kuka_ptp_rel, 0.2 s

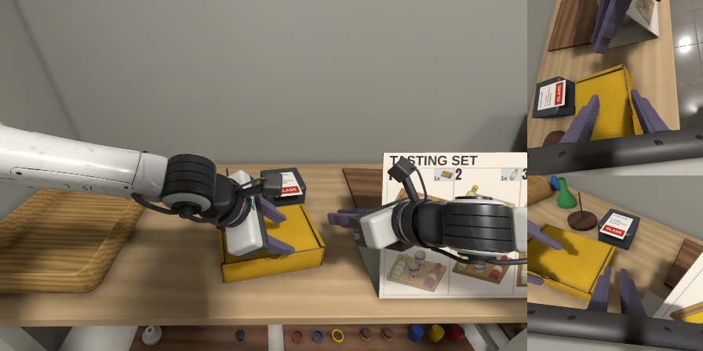R joints 108 57 -122 123 -142 37 70, 552 -157 127, 70 35 -62, 44 -90 -1, 16. L joints 109 28 -114 110 -106 37 10, 506 -34 122, 40 -50 -77, -92 -20 -34, 59. Torso joints 391. Base. Camera 159 1 499, 83 1 -56, 1 -100 0

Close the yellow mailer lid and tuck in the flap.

R: PTP_REL {A1 -0.14, A2 -0.04, A3 -0.01, A4 -0.10, A5 -0.13, A6 -0.07, A7 0.06}
L: PTP_REL {A1 -1.25, A2 -1.47, A3 -0.40, A4 -9.78, A5 10.23, A6 -2.31, A7 -13.28}
L: GRIP(56.0)
